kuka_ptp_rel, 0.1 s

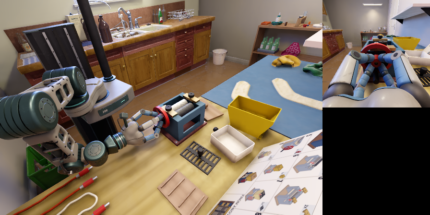R joints 43 -10 72 127 -80 23 24, 447 82 105, 15 99 -3, 69 -12 -71, 20, tips 0 -19 156, 20 0 157, 0 19 157, -19 0 157. Torso joints 578. Base. Camera 815 -231 524, -59 55 -60, 73 67 -10

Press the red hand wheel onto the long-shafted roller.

PTP_REL {A1 0.01, A2 0.07, A3 -0.01, A4 -0.14, A5 -0.03, A6 0.10, A7 0.14}
GRIP(4.9)
